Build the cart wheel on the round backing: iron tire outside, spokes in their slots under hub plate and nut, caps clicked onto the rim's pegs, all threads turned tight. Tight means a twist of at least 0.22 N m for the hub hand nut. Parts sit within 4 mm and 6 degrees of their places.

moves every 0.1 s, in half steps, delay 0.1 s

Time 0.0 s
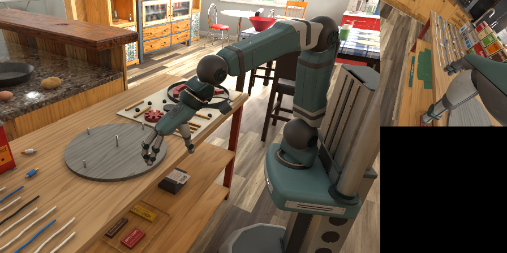C529 R496601392500600499411500454096t515488623i521606624m504606625e597532450

hold
Rm500498500
Ri498500500m500481499
Ri496500500m500456485
Ri495500500m501445462
Rm502458456
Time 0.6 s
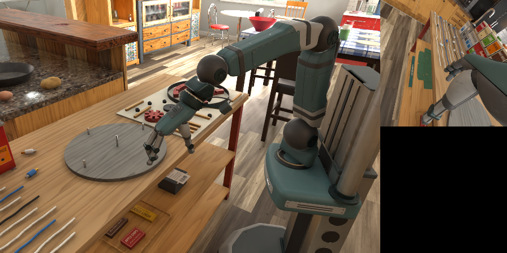C529 R496601392500600499411500454086t515488623i518605624m504573618e597532450

Ri498500500m502481468
Rm501495486
Rm501499494
Rt500501500i499499500m500500496
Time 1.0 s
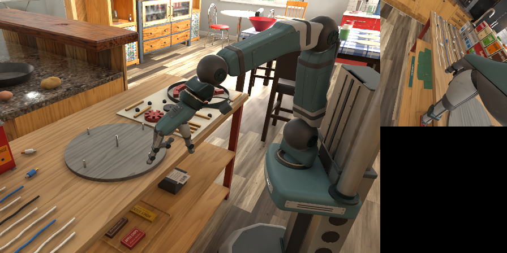C529 R496601392500600499411500454072t515488623i516605624m506543578e597532450

R499504511500502500500t500511501i499489501m500500497
R498508529500506500500t500514501
R497514551500510500500t500515501i500486501m500500499
R494520570500514500500t500513500i500487500
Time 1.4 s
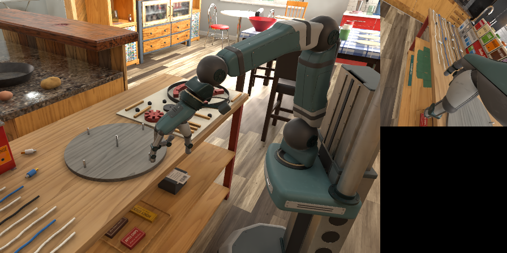C529 R496602396500600499410500456055t515499624i515595625m506543575e598532451

R491526588500520500500t500513500i500487500
R490532606500524500500t500512500i500488500
R489534617500526500500t500507500i501495500
R489534621502528501500t501520497i502482497m500500497
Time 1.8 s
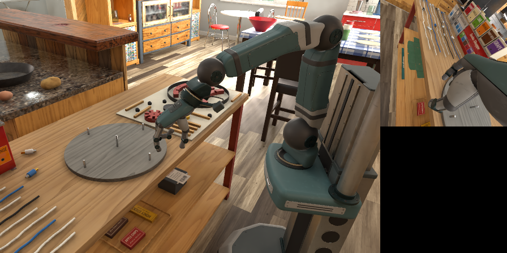C529 R495608415500600499404500470032t515514624i515579625m506543574e602532454

R489534621502528501500t500502500i500498500m500501500
R490536624503528499500t500509499i500489499m500500499
R490536624503528499500t499493501i499507501m500500502
R490536624502530501500
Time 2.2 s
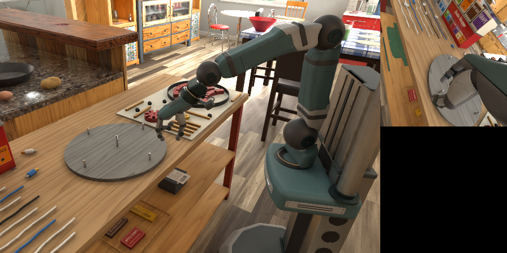C529 R493615439500600499400500490018t516523624i516569625m506544573e603532455

R490534624502530501500m500500501
R492534621503528499500
R492530607503524499500
R493524589502520501500
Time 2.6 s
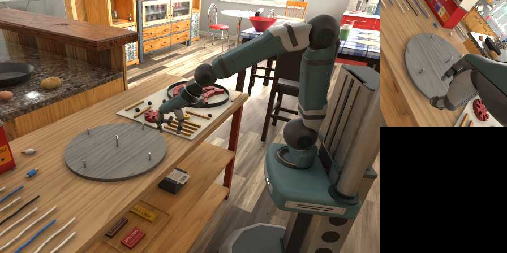C529 R491623462500600499401500511027t515518624i515576625m506544574e600532456

R495516559502512501500
R498508529
hold
R502498505
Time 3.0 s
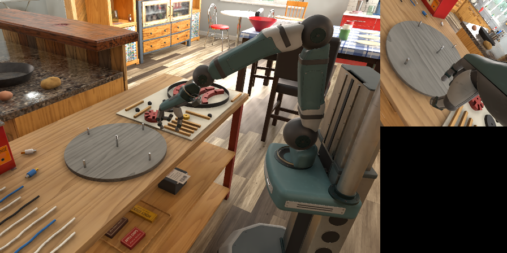C529 R490626472500600500402500518027t515518624i515576625m506544574e596532457

hold
R499496502
R500486500e500488500
R500474500e500472500
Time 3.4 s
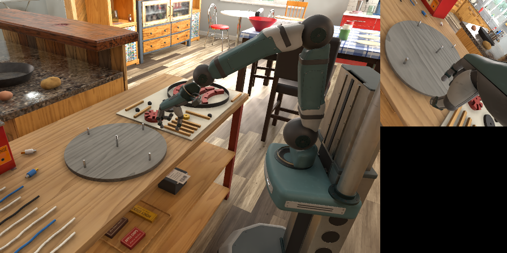C529 R490625472500600500402500518027t515518624i515576625m506544574e596532457

R500462500e500460500
R500452500e503458499
R500448500e504458500
R500452500e503458499
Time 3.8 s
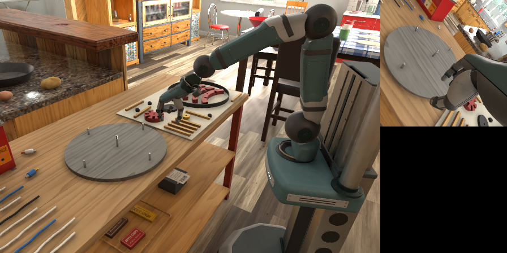C529 R490616472500600500402500518027t515518624i515576625m506544574e597525457

R500458500e500458500
R500460500e500458500
R500460500e500458500
R500458500e500458500
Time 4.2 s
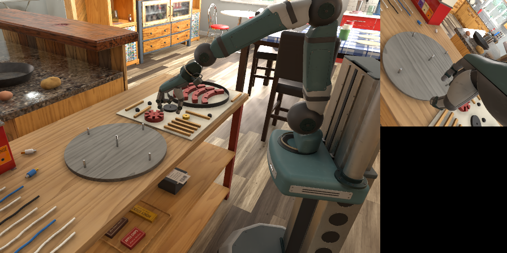C529 R490607472500600500402500518027t515518624i515576625m506544574e597516457

R500458500e500458500
R500458500e500458500
R500460500e500458500
R499460502e500458500
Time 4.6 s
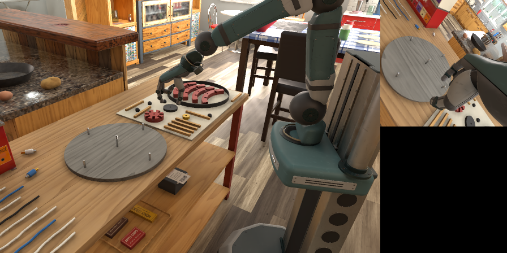C529 R490598472500600500402500518027t515518624i515576625m506544574e597507457

R499460502e500458500
R500458500e500458500
R500462500e500458500
R500468500e496458500
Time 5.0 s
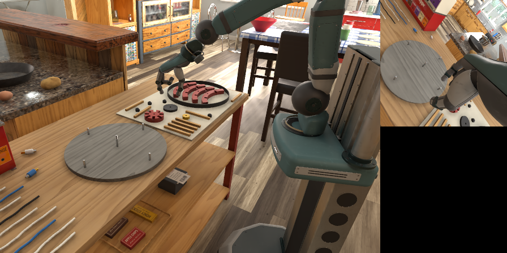C529 R490589472500600500402500518027t515518624i515576625m506544574e597499457

R500480500e495468502
hold
hold
hold
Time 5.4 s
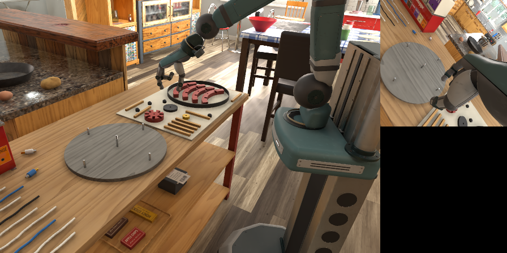C529 R490586472500600500402500518027t515518624i515576625m506544574e596492457

hold
hold
B502500497
B512500485
B526499467
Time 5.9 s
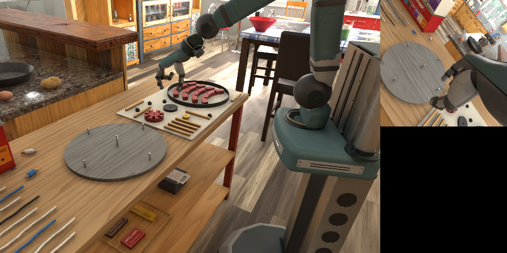C529 R490586472500600500402500518027t515518624i515576625m506544574e596492457

R495504504 B540498450
B548498441
B550497439
B546498443
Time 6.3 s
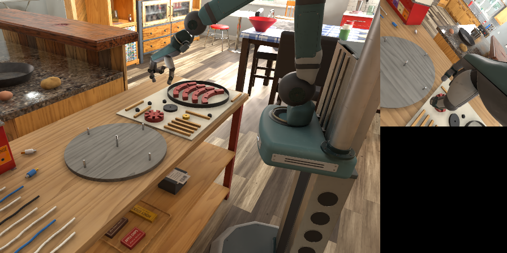C529 R479586492500600500405500530027t515518624i515576625m506544574e582492463

B536498455
B522499473
B508500488
R504496497 B500500492
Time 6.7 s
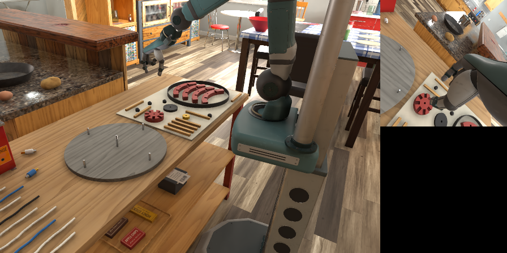C529 R470586514500600500410500543027t515518624i515576625m506544574e569492471

B498500482
B499500468
B500500457
R502500501 B500500448
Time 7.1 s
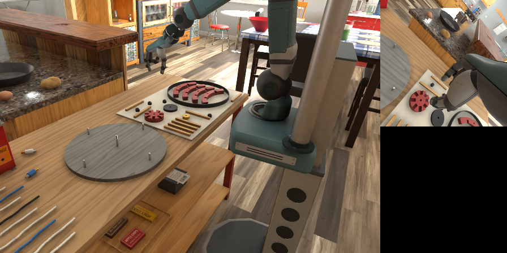C529 R473586520500600500412500547027t515518624i515576625m506544574e569492472

B500500439
R501500503 B499500431
B499500426
R502500501500502500500 B499500422
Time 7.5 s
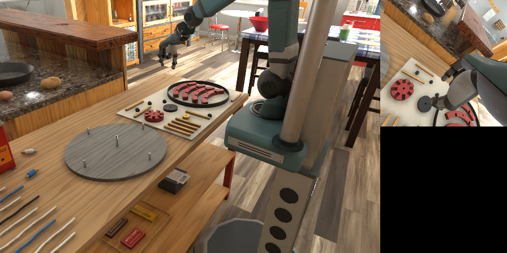C529 R485586539500600500421500562027t515518624i515576625m506544574e572492476

B499500420
R500500500500500500500 B499500419
R500498500 B500500420
B500500423
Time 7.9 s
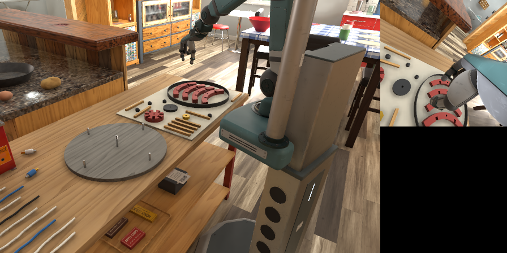C529 R507586561500600500438500579027t515518624i515576625m506544574e576492479

B499500429
B499500435
B499500442
B500500452
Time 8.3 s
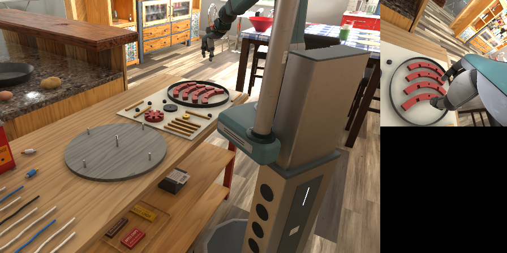C529 R530586577500600500456500590027t515518624i515576625m506544574e580492482

R500500500 B500500462
R498500499 B500500474
B499500485
R498500499
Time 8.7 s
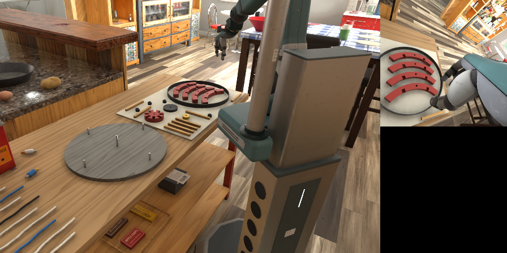C529 R544586583500600500467500594027t515518624i515576625m506544574e583492483

hold
hold
hold
hold
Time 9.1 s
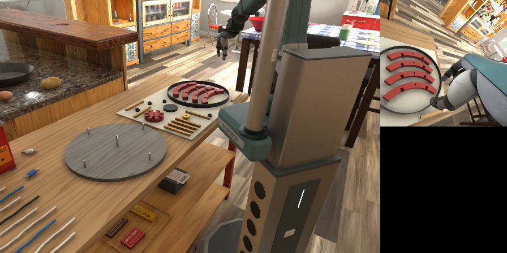C529 R545586584500600500468500595027t515518624i515576625m506544574e583492483

R488510509501494498500t500503500i500498500
R473522520503488495500t501511499i501491499m500500498
R458534532504482493500t500504500i500497500m500500499
R448542538507478492500t501512498i501489498m500500498
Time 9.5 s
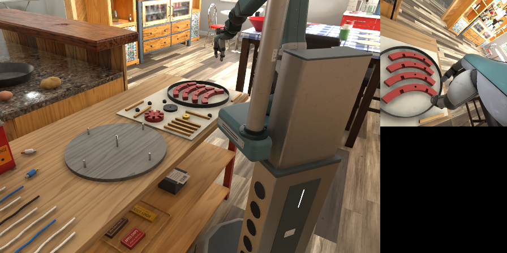C529 R542589586502600501462500593019t515523624i516571625m506544573e582493487

R433552548510472490500t500496501i500503501m500500501
R422562556511468488500
R417566557511468488500i499506501
R417568557512468486500t500497500
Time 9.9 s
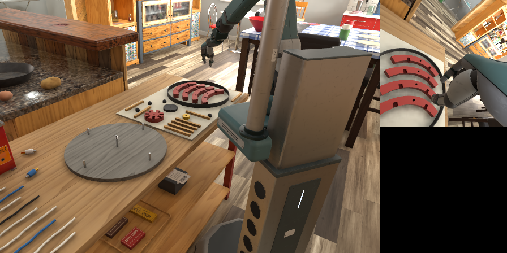C529 R528600597510599509444498583021t515522625i516573625m506544574e574498502

R417566557514468487500
R416566559514468487500
R414566558514470487500
R417568557514470487500
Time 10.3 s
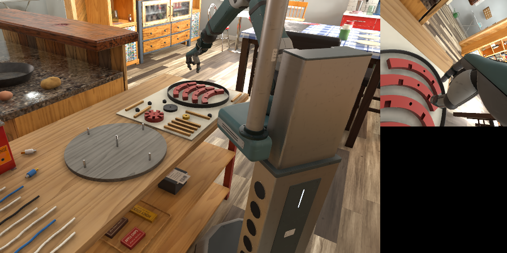C529 R511614610516597520426499568023t515521624i515574625m506544574e562509519

R420568555513472489500
R430566549512476491500
R452564531510484494500
R476558514505492498500
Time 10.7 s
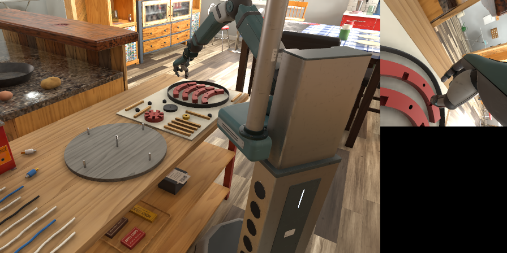C529 R496628622520593531415501553023t515520624i515574625m506544574e551525531

R491546504
R497534501
R498518499
hold
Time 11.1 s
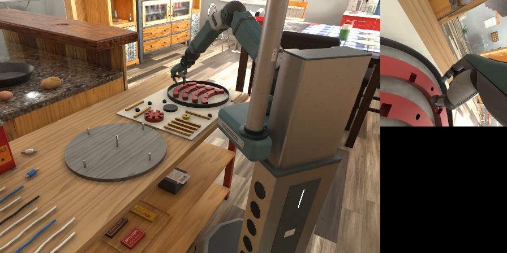C529 R494637623520592533414500551023t515520624i515574625m506544574e548532535

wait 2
R500500500
R500502500
R502512501
R504522502
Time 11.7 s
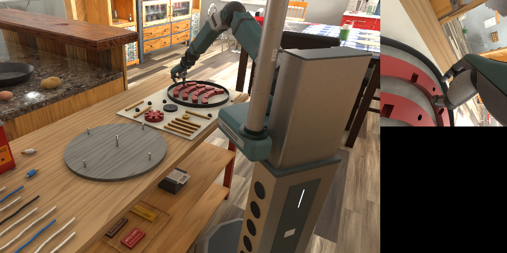C529 R494638623519592533414500551023t515520624i515574625m506544574e547533536

R504526502
R504524502
R502518501
R502514501
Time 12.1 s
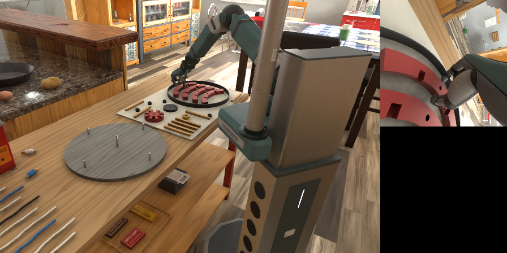C529 R495643623520592533414500551023t515520624i515574625m506544574e547535537

R502508501
hold
R500500500
Rt500506500i500495500
hold
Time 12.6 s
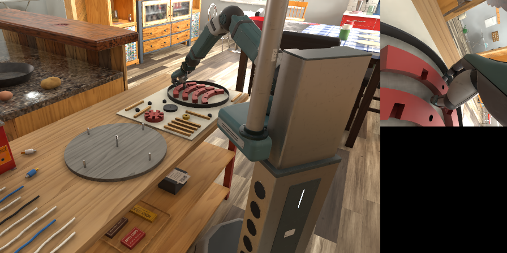C529 R495644623520592533414500552023t515521624i515574625m506544574e546537538

Rt500506500
Rt500505500i500495500
Rt500504500i500495500
Rt500504500i499500500
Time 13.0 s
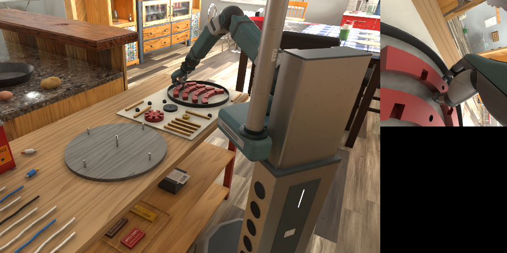C529 R495644623520592533414500551014t515528625i515568626m506544574e546537538

Rt500504499i500496499
Rt501510497i502489497m500500498
Rt501516495i503482495m500500497
Rt502517494i503482494m500500497
Rt501518494i502482494m500500497
Rm500500497
Ri502483495m500500497
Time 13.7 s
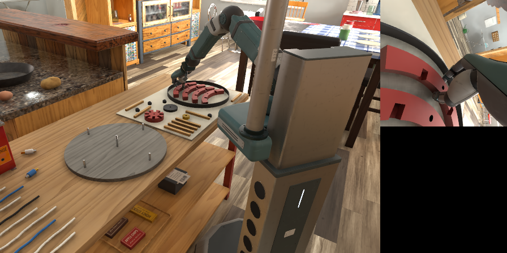C529 R495644623520592533414500552011t516529624i516566625m506544571e546537538

Rm500500497
hold
Rm500500497
hold
R502498501500500500500i503482495m500500497
hold
